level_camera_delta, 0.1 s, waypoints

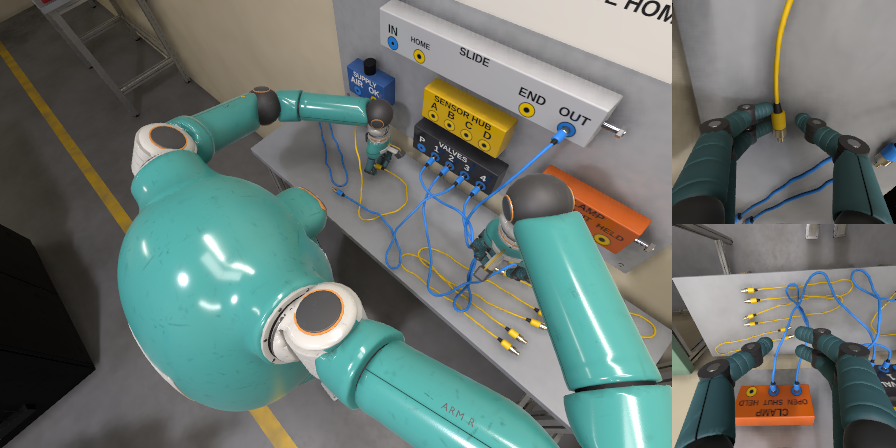R 212 621 250, 10 99 8, -69 1 73, 24, tips 0 -21 145, 12 20 146, -12 20 146. L 14 897 707, -4 100 7, -64 3 -77, 24, tips 0 21 145, 12 -20 147, -12 -20 147. Base. Camera 1675, -11 86 49, 99 13 0

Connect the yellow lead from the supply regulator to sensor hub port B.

R501501501500500500501t500500500i500500500m500500500 L500505500500500500492t500496500i500506500m500506500 B500500500
